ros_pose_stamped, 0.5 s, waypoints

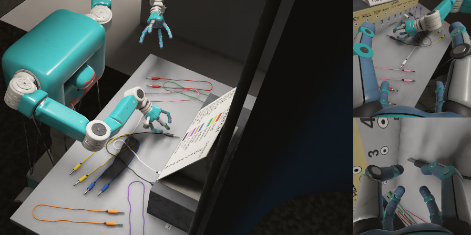R 495 85 70, 67 20 -71, -68 55 -49, 40, tips 0 -27 123, 27 0 123, 0 27 123, -26 0 123. L 291 350 298, 42 -82 -39, -23 -51 83, 126, tips 0 73 123, 73 0 123, 0 -73 123, -73 0 123. Base. Camera 889 -1085 1513, -19 64 -74, 90 42 13
right_pose: {position: {x: 0.4952, y: 0.0854, z: 0.0696}, orientation: {x: -0.468, y: 0.799, z: -0.090, w: 0.368}}
right_gripper: {position: 0.0402}
right_thumb: {thumb_x: 0.0000, thumb_y: -0.0267, thumb_z: 0.1231}
right_index: {index_x: 0.0271, index_y: 0.0000, index_z: 0.1233}
right_middle: {middle_x: 0.0000, middle_y: 0.0269, middle_z: 0.1231}
right_ring: {ring_x: -0.0264, ring_y: 0.0000, ring_z: 0.1228}
left_pose: {position: {x: 0.2911, y: 0.3499, z: 0.2982}, orientation: {x: 0.834, y: 0.007, z: 0.248, w: 0.493}}
left_gripper: {position: 0.1261}
left_thumb: {thumb_x: 0.0000, thumb_y: 0.0727, thumb_z: 0.1231}
left_index: {index_x: 0.0728, index_y: 0.0000, index_z: 0.1231}
left_middle: {middle_x: 0.0000, middle_y: -0.0728, middle_z: 0.1231}
left_ring: {ring_x: -0.0728, ring_y: 0.0000, ring_z: 0.1231}
base: {forward: 0.0000, left: 0.0000, turn_left: 0.000}

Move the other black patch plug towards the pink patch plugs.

right_pose: {position: {x: 0.5214, y: 0.0975, z: 0.0236}, orientation: {x: -0.471, y: 0.797, z: -0.088, w: 0.368}}
right_gripper: {position: 0.0401}
right_thumb: {thumb_x: 0.0000, thumb_y: -0.0264, thumb_z: 0.1226}
right_index: {index_x: 0.0276, index_y: 0.0000, index_z: 0.1231}
right_middle: {middle_x: 0.0000, middle_y: 0.0271, middle_z: 0.1231}
right_ring: {ring_x: -0.0262, ring_y: 0.0000, ring_z: 0.1228}
left_pose: {position: {x: 0.2913, y: 0.3500, z: 0.2981}, orientation: {x: 0.834, y: 0.007, z: 0.248, w: 0.493}}
base: {forward: 0.0001, left: 0.0000, turn_left: 0.000}
